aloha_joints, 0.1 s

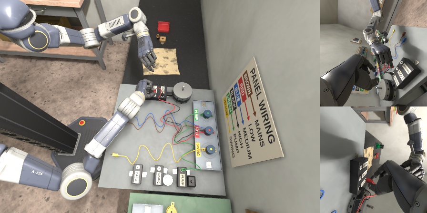R joints 6 52 -67 74 69 -39 -91, 539 179 84, 70 39 -60, -49 87 0, 2, tips 16 34 124, 16 57 125, 6 44 65, -10 43 57, -21 42 52. L joints 62 54 -52 80 104 -86 -100, 531 260 171, 53 -34 -78, 14 94 -31, 10, tips 15 -29 124, 15 -65 126, 7 -44 74, -10 -41 66, -21 -39 59. Torso joints 483. Base. Camera 577 -251 752, 0 46 -89, 100 5 3
[1.083, 0.946, -0.902, 1.392, 1.809, -1.496, -1.737, 0.11, 0.015, -0.029, 0.124, 0.015, -0.065, 0.126, 0.007, -0.044, 0.074, -0.010, -0.041, 0.066, -0.021, -0.039, 0.059, 0.113, 0.906, -1.174, 1.298, 1.209, -0.678, -1.589, 0.02, 0.016, 0.034, 0.124, 0.016, 0.057, 0.125, 0.006, 0.044, 0.065, -0.010, 0.043, 0.057, -0.021, 0.042, 0.052, 0.483, 0.000, 0.000, 0.000]

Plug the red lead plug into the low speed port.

[1.083, 0.946, -0.902, 1.392, 1.809, -1.496, -1.737, 0.11, 0.015, -0.029, 0.124, 0.015, -0.065, 0.126, 0.007, -0.044, 0.074, -0.010, -0.041, 0.065, -0.022, -0.040, 0.059, 0.124, 0.885, -1.180, 1.312, 1.189, -0.647, -1.612, 0.00, 0.017, 0.040, 0.122, 0.017, 0.050, 0.123, 0.006, 0.044, 0.065, -0.010, 0.042, 0.057, -0.021, 0.041, 0.052, 0.483, 0.000, 0.000, 0.000]
